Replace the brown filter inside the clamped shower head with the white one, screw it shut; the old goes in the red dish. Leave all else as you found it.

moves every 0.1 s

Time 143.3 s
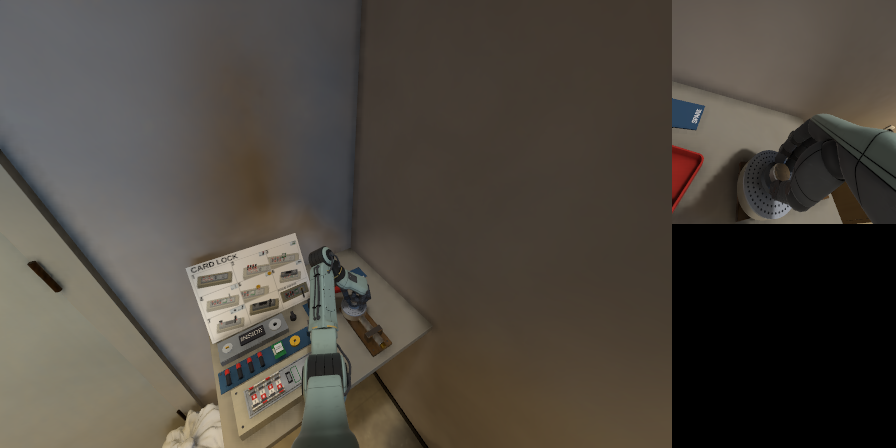C533 R519686400500600501600500496023t520534649i530577650m508575650r487551568e494646312

hold
Rt502509498i500497499m499495499
Rt501507498m499496499
Rt500503499i500499499m500498499
Rt499500500i499500500m501500499
R500499500500499500500t500499500m501501499
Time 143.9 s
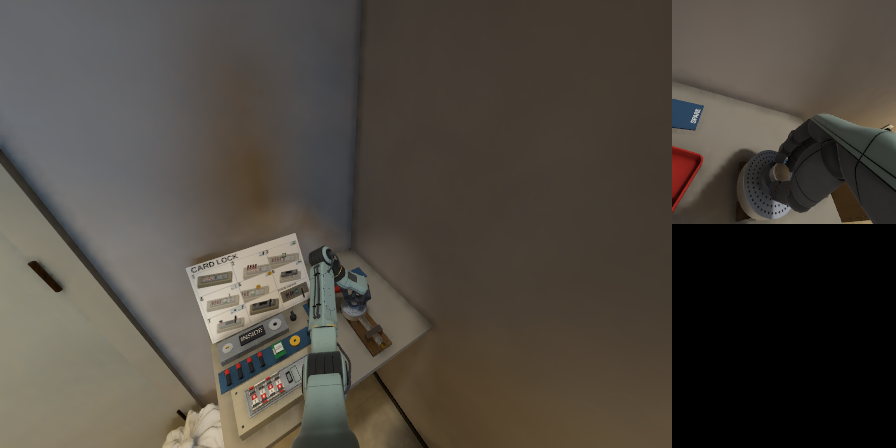C533 R519686400500600500600500496025t519533648i531578650m508576650r487551568e494645313

R500499500500496500500i500501500m500501500
R500500500500484500500t500499500i500501500m500501500
R500500500500470500500t500498500i500503500m500502500
R500500499500463500500t500495500i500505500m500507500r500499502
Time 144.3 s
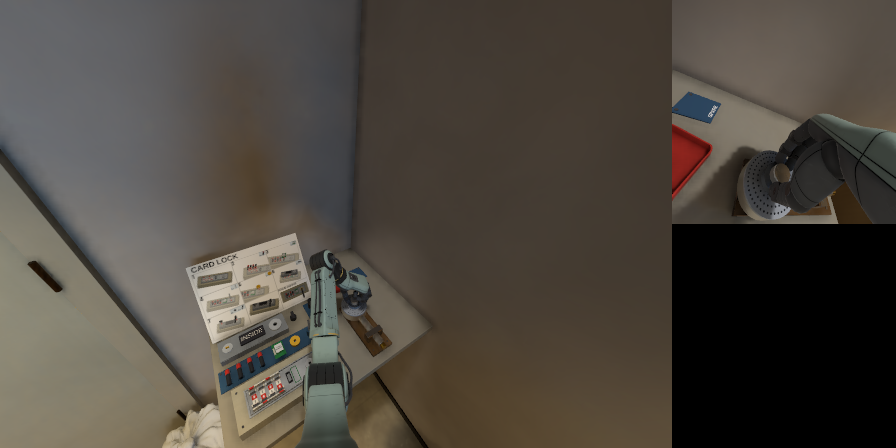C533 R520686400500600500598500520029t519531649i530580650m508579650r487551568e495651307

R500500499500462501500t500495500m500507500r500498506
R500501499500462501500t500498500m500505500r500497508
R500501500501461500500m500501500r500498508
R500501500501462500500r500499506
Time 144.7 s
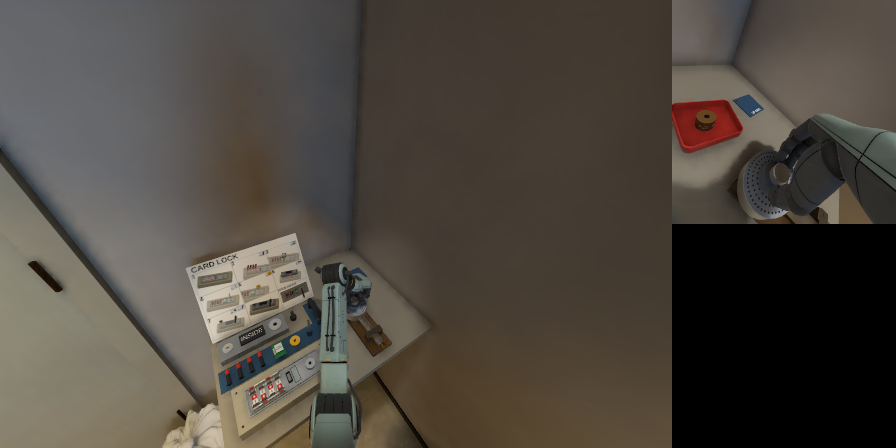C533 R519686400500600499569500572038t519527649i530584650m508585650r487548576e500659295

R500500499500463501500
R500501499500464501500r500500502
R501501500500464501500
R500501500500465501500
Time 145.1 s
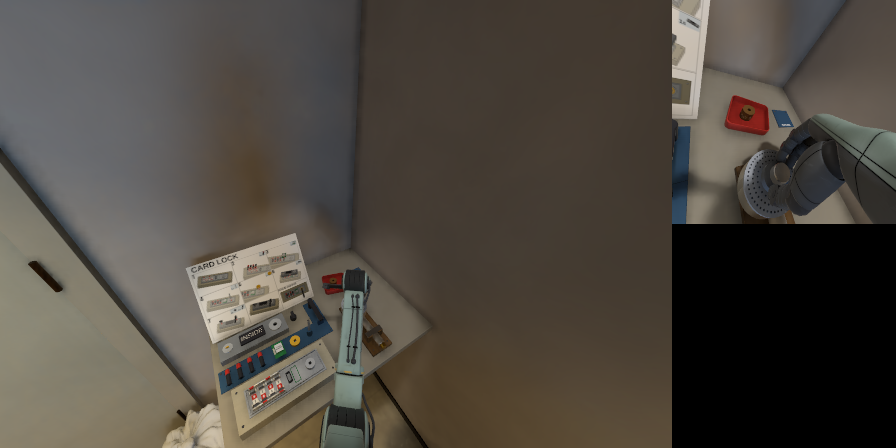C533 R520686400501600499520501598037t519528649i530584650m508585650r487548579e506661291

R500500500500465501500
R500500500500464501500
R500500500500464501500
R500500500499463501500
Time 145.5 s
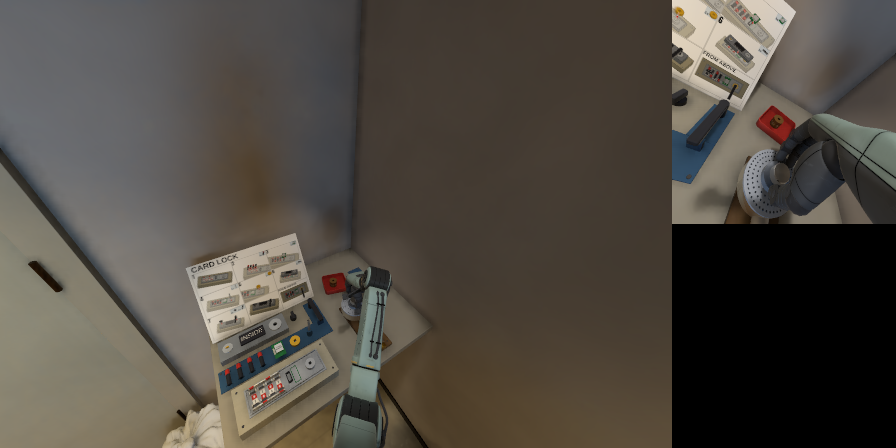C533 R520686400501600500466500594037t519528649i530584650m508585650r487548579e513658295

R501500501499462501500
R501500500499462502500
R500500499499462502500
R500499500499462501500
